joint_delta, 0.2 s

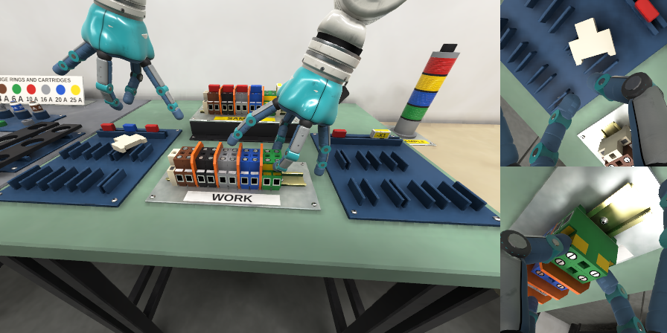R joints 92 34 -95 99 -82 49 75, 414 -1 49, -3 34 -94, -100 -7 0, 33, tips 0 -22 121, 76 0 122, 0 24 121, -75 0 122. L joints 104 53 -107 102 -82 83 68, 454 272 115, -2 37 -93, 100 6 0, 13, tips 0 13 123, 96 0 109, 0 -13 123, -96 0 109. Torso joints 455. Base. Head 7 36. Camera 164 11 207, 80 10 -59, 13 -99 0

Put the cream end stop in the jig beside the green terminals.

R500501501500501501500481t500499500i500500500m500499500r500500500 L494511501503494490485520t500511500i500500500m500489500r500500500 B500500500
